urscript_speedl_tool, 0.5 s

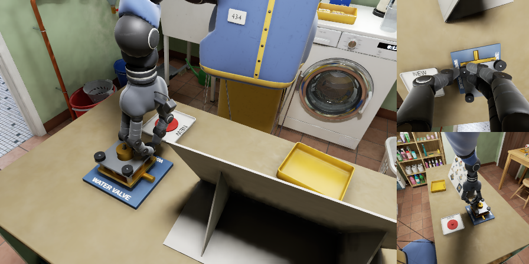R -104 453 476, 0 100 0, -68 0 -73, 15, tips 0 -19 177, 15 17 178, -15 20 179. Camera 552, 2 66 75, 100 -3 0

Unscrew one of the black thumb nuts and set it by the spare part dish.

speedl(in_tool([0.000, 0.002, -0.014, 0.00, -0.01, 1.45]), a=5)
rq_move(211)
set_thumb([0.000, -0.013, 0.000])
set_index([0.000, 0.012, 0.001])
set_middle([0.000, 0.006, -0.001])
